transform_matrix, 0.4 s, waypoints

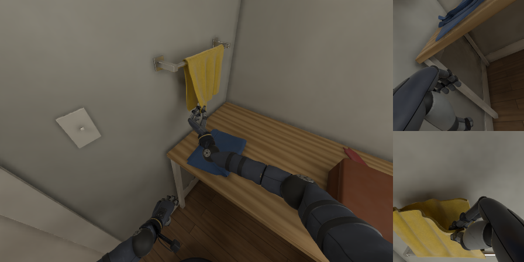R 713 39 1069, 80 -20 57, 33 93 -14, 0, tips 14 39 125, 24 48 125, 6 50 126, -10 41 57, -22 41 51. L 357 142 732, 24 -6 -97, -95 20 -25, 62, tips 15 -8 124, 21 -85 125, 4 -85 125, -13 -86 122, -28 -88 109. Base. Head 6 43. Camera 133 8 1465, 73 7 -68, 10 -100 0
right matrix: 0.500 0.335 0.799 0.713 -0.305 0.931 -0.199 0.039 -0.811 -0.144 0.568 1.069; gripper: 0.000; thumb: 0.014 0.039 0.125; index: 0.024 0.048 0.125; middle: 0.006 0.050 0.126; ring: -0.010 0.041 0.057; little: -0.022 0.041 0.051
left matrix: -0.207 -0.948 0.244 0.357 -0.978 0.199 -0.056 0.142 0.004 -0.250 -0.968 0.732; gripper: 0.062; thumb: 0.015 -0.008 0.124; index: 0.021 -0.085 0.125; middle: 0.004 -0.085 0.125; ring: -0.013 -0.086 0.122; little: -0.028 -0.088 0.109
base: 0.000 0.000 0.000
head: 0.098 0.752

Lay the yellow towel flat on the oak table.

right matrix: 0.477 0.331 0.814 0.702 -0.262 0.938 -0.228 0.022 -0.839 -0.105 0.534 1.079; thumb: 0.021 0.084 0.097; index: 0.016 0.027 0.114; middle: 0.003 0.026 0.111; ring: -0.010 0.044 0.056; little: -0.021 0.041 0.051
left thumb: 0.015 -0.009 0.124
